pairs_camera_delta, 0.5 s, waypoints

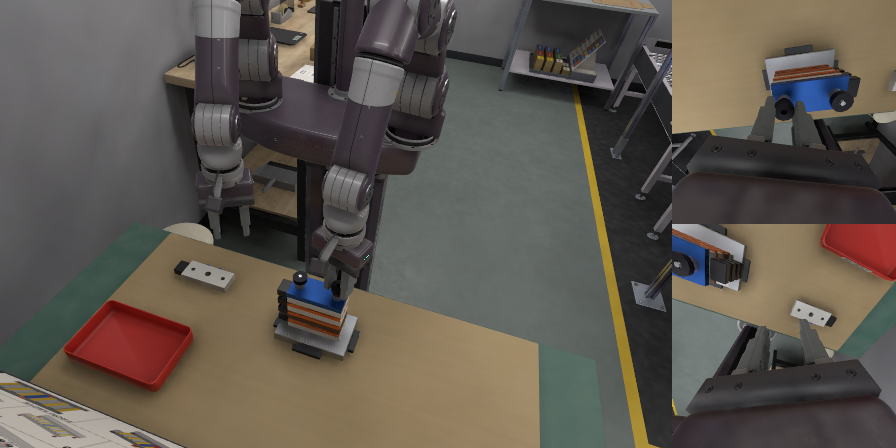R -201 9 830, -6 74 67, -97 10 -20, 43. L 5 113 792, -6 75 66, -80 -43 42, 26. Base. Camera 784, 6 -74 -66

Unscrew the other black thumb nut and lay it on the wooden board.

R: position x=+0 y=+0 z=+0 | L: position x=+6 y=-11 z=-15 rotation rx=+0.0 ry=+0.2 rz=+0.1 grip=-26
